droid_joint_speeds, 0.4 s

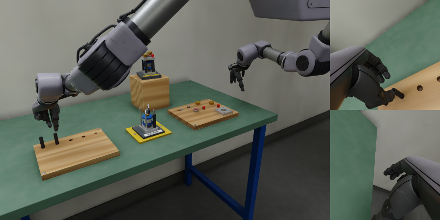R joints 20 0 75 163 55 -172, 612 -204 945, 5 -22 -97, 99 -12 7, 96, tips 15 -12 123, 26 105 124, 5 106 125, -16 106 122, -40 102 103. L joints -5 49 69 45 -31 11, 419 679 947, 7 3 -100, -92 -38 -7, 24, tips 15 -28 124, 22 -66 125, 5 -66 125, -11 -40 66, -27 -38 59. Torso joints 644. Base. Camera -515 511 1365, 88 -25 -40, -28 -96 -3

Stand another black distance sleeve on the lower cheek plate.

[0.00, 0.00, 0.00, 0.00, 0.00, 0.00, 0.00, 0.000, 0.000, 0.000, 0.000, 0.000, 0.000, 0.000, 0.000, 0.000, 0.000, 0.000, 0.000, 0.000, 0.000, 0.000, 0.13, -0.13, -0.23, 0.03, 0.07, -0.21, 0.75, 0.000, 0.000, 0.000, 0.000, 0.000, 0.000, 0.000, 0.000, 0.000, 0.000, 0.000, 0.000, 0.000, 0.000, 0.000, 0.000, 0.000, 0.000, 0.000]
